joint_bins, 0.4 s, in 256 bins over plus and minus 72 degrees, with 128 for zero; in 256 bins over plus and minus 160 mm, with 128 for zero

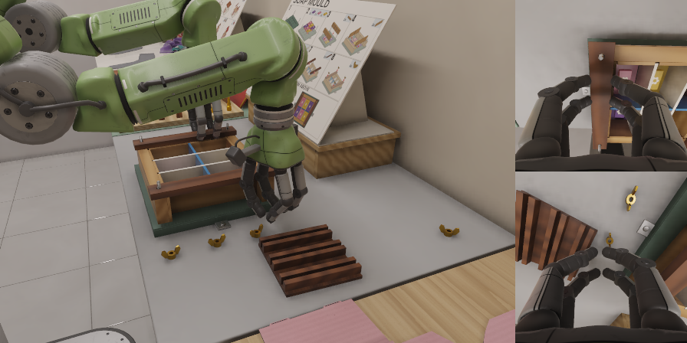R joints 5 -1 26 78 134 129 13, 489 -236 52, 0 0 -100, -42 91 0, 5, tips 18 -12 145, 18 9 144, -18 9 145, -18 -9 145. L joints -18 -15 55 62 135 127 -118, 462 74 83, 0 0 -100, -1 -100 0, 25, tips 19 20 146, 18 -21 146, -18 -21 146, -18 20 146. Torso joints 790. Base. Camera 256 -749 407, 33 83 -45, 93 -38 -1

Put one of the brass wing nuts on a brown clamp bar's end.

126 129 127 127 129 128 131 23 128 128 128 128 129 128 128 130 128 128 126 128 128 128 128 128 128 128 128 21 128 128 128 128 128 128 128 128 128 128 128 128 128 128 128 128
